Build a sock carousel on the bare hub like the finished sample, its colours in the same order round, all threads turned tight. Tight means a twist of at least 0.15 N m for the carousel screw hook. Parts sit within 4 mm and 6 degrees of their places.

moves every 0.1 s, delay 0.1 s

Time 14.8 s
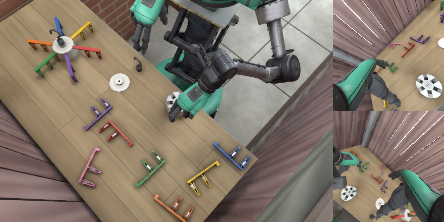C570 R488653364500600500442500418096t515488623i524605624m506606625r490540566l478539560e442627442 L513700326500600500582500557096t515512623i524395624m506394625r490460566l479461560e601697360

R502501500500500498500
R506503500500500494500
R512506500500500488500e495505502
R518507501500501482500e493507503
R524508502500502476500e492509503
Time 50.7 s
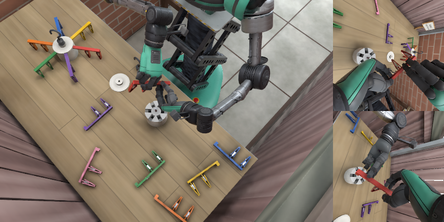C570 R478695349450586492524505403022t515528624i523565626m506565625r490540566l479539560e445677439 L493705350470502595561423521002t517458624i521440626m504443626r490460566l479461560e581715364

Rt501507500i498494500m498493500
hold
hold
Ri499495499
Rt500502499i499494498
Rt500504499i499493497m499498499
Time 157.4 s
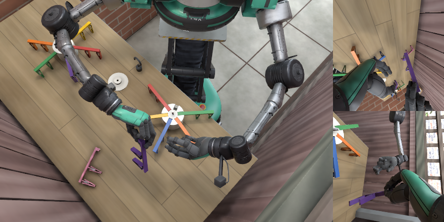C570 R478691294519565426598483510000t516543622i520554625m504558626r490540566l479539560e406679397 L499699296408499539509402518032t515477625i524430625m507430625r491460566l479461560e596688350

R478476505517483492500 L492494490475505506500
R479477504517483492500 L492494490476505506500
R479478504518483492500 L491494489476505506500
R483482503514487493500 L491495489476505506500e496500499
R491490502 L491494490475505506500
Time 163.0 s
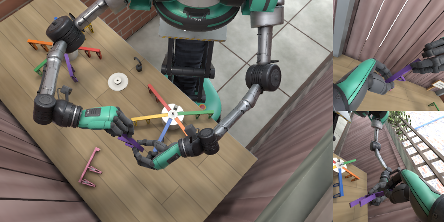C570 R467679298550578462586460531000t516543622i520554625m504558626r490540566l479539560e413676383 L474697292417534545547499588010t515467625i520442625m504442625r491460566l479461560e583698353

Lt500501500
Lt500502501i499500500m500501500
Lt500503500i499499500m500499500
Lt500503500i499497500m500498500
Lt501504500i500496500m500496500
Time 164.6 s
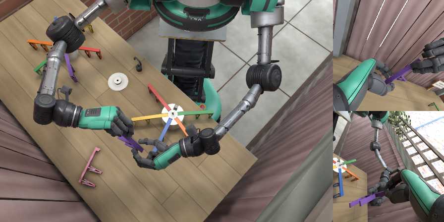C570 R467679298550578462586460531000t516543622i520554625m504558626r490540566l479539560e413676383 L474697292417534545547499588020t515471625i523436625m506436625r491460566l479461560e583698353

Li498505500
Lt500497499i499503500
Lt500495498m500504499
Lt500493497i499504499m500505498
Lt500491497i499505499m500506498
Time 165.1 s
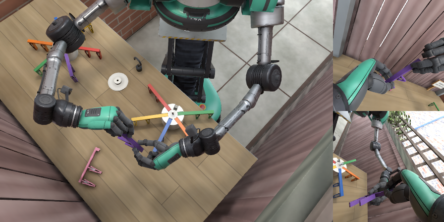C570 R467679298550578462586460531000t516543622i520554625m504558626r490540566l479539560e413676383 L474697292417534545547499588011t515467625i521440626m504441626r491460566l479461560e583698353

Lt500490497i500506499
Lt500488496i500506498
Lt501486496m500506497
hold
hold
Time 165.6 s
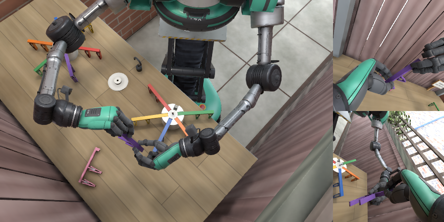C570 R467679298550578462586460531000t516543622i520554625m504558626r490540566l479539560e413676383 L474697292417534545547499588009t515466624i521442626m504442626r491460566l479461560e583698353

Rt499500500i500499499m500498499
Rt501500500i500499500m500499500
Rt500499500i500501500m500501500
Rt500499500i500502500m500502500
Rt500498500i500503500m500503500
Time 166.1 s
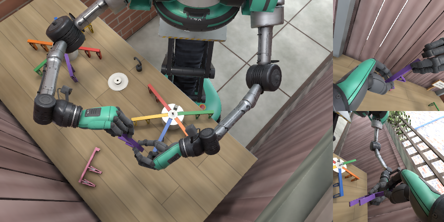C570 R467679298550578462586460531000t517542623i521554625m503558626r490540566l479539560e413676383 L474697292417534545547499588009t515466624i521442626m503442625r491460566l479461560e583698353

Rt500497500i499504500m500503500
Rt499490501i500510501m501508500
Rt499484501i502514500m501512499
Rt499486501i503512500m502509500
Rt499491501
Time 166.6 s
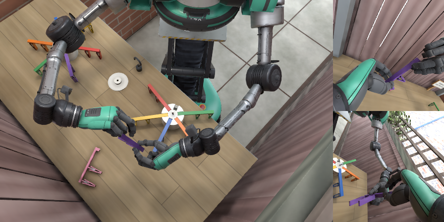C570 R467679298550578462586460531019t516532624i521564626m504567625r490540566l479539560e413676383 L474697292417534545547499588009t515466624i521441626m503442625r491460566l479461560e583698353

Rt500496500m502501500
Rt500498500i501501500
hold
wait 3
R495492504
R486477511
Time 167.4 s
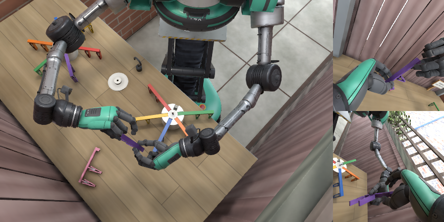C570 R467679298550578462586460531034t515523624i524572625m506572625r490540566l479539560e413676383 L474697292417534545547499588009t515466624i521441626m503442625r491460566l479461560e583698353

R479466517
R476463520e489483510
R481471516
R491484508
hold
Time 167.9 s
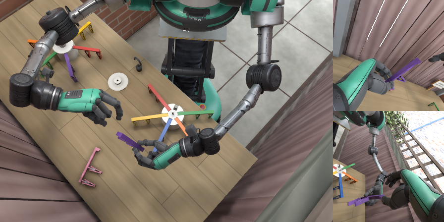C570 R458665305550578461586460531034t515523624i524572625m506572625r490540566l479539560e409670387 L474697292417534545547499588009t515466624i521441626m503442625r491460566l479461560e583698353

R501500499
hold
hold
hold
L500499501
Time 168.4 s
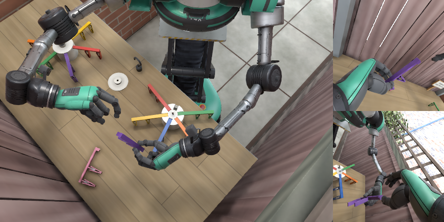C570 R457664305550578462586460531034t515523624i524572625m506572625r490540566l479539560e409670387 L474697292417534545547499588009t515466624i521441626m503442625r491460566l479461560e583698353

hold
L500499500
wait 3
B496498502
B488495504
B478492506
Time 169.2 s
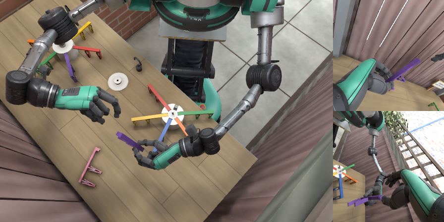C570 R457664305550578462586460531034t515523624i524572625m506572625r490540566l479539560e409670388 L474697292417534545547499588009t515466624i521441626m503442625r491460566l479461560e583698353

B470489508
R499497506 B462486511
B455484513
B449481514
B444479516
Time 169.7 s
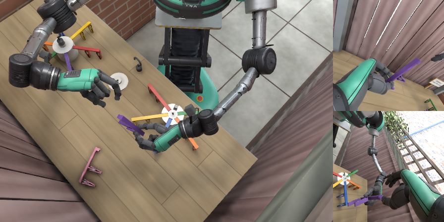C570 R457664320551578464585460534034t515523624i524572625m506572625r490540566l479539560e406669401 L474697308416534542544499590009t515466624i521441626m503442625r491460566l479461560e581698372

B440477517
R499499502500500500500 B438477517
B438476517
B438477518
B439477517
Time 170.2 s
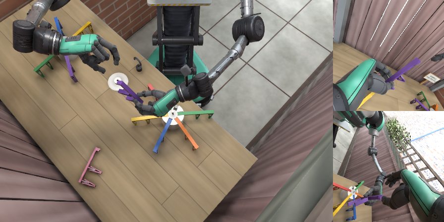C570 R454664348553578467583460539034t515523624i524572625m506572625r490540566l479539560e399669425 L472696337413534537539499592009t515466624i521441626m503442625r491460566l479461560e575698407

B443479516
B448480515
B453483513
B459485511
B468488509
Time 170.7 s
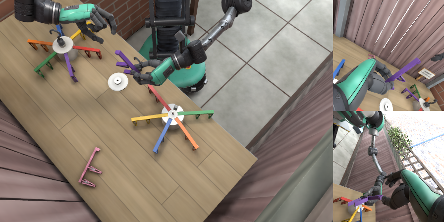C570 R450664374555578470581460544034t515523624i524572625m506572625r490540566l479539560e391669447 L469696364411534532533499594009t515466624i521441626m503442625r491460566l479461560e568698439

B476491507
B485495504
R501501497
hold
hold
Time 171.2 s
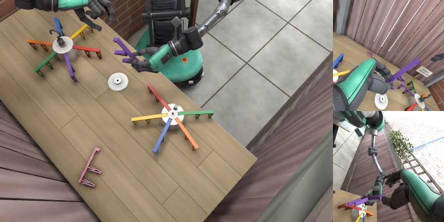C570 R448664384556578471580460545034t515523624i524572625m506572625r490540566l479539560e388669456 L468696374411534530531499595009t515466624i521441626m503442625r491460566l479461560e565698452

hold
hold
L502500502500498498500
L513505500504490491500
L524511499507481483500
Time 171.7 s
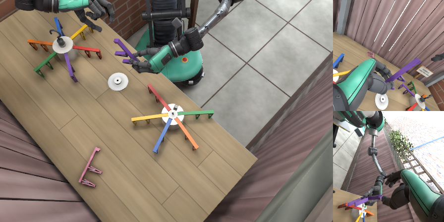C570 R449664383555578471580460545034t515523624i524572625m506572625r490540566l479539560e388669456 L468697373411535529530498595009t515466624i521441626m503442625r491460566l479461560e565698452

L531513499508476479500
L531513500508475478500
L529513499509475477500
L528514498509475477500
L528514498509475477500
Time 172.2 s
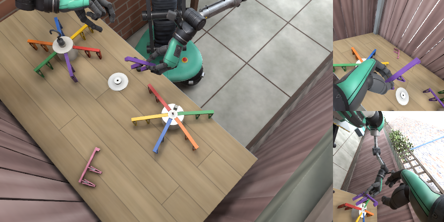C570 R449664383555578471580460545034t515523624i524572625m506572625r490540566l479539560e388669456 L483705372422562502488482598009t516466624i521441626m503442625r491460566l479461560e579690452

L528514498509475477500
L528514498509475477500
L528515498510475477500
L527515498510474477500
L526516497510475477500
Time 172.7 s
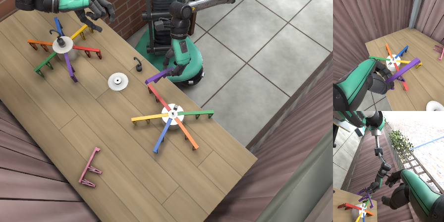C570 R449664383555578471580460545034t515523624i524572625m506572625r490540566l479539560e388669456 L499713370456589486440483578009t516466624i521441626m503442625r491460566l479461560e573683447

L526517497510475477500
L526518497509476478500
L519526498507482483500
L511533499505490490500e477504500
L505526501503496496500
